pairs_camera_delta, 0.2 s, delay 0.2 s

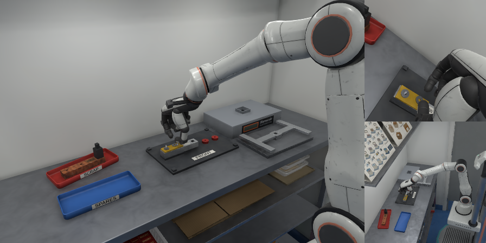R -27 69 992, 1 90 43, -57 -35 75, 9, tips 24 45 155, 25 89 157, 9 61 106, -14 57 94, -30 55 85. Base. Camera 531, -3 -92 -40

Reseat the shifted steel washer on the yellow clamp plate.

position x=+0 y=+2 z=+2 rotation rx=-0.1 ry=+0.0 rz=+0.1 grip=+1 thumb thumb_x=+0 thumb_y=-1 thumb_z=-1 index index_x=+0 index_y=-1 index_z=+0 middle middle_x=+0 middle_y=+0 middle_z=+0 ring ring_x=+0 ring_y=+0 ring_z=+0 little little_x=+0 little_y=-1 little_z=-1 | base forward=+0 left=+0 turn_left=+0.0
